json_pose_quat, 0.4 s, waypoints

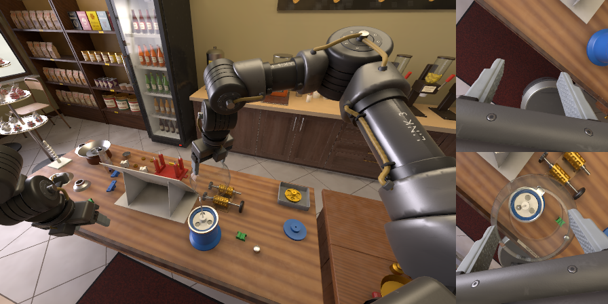R 562 -109 435, 29 9 -95, 31 -95 0, 90. L 524 255 341, 31 -6 -95, -18 -98 0, 70. Base. Camera 132 -27 817, 75 -25 -61, -32 -95 0
{"right": {"position": [0.562, -0.109, 0.435], "rotation": [0.024, -0.976, -0.155, -0.153], "gripper": 0.090}, "left": {"position": [0.524, 0.255, 0.341], "rotation": [0.017, 0.983, -0.090, 0.161], "gripper": 0.070}, "base": [0.000, 0.000, 0.000]}

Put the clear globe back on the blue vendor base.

{"right": {"position": [0.570, -0.066, 0.370], "rotation": [0.029, -0.971, -0.181, -0.155], "gripper": 0.087}, "left": {"position": [0.525, 0.259, 0.342], "rotation": [0.012, 0.984, -0.088, 0.157]}}
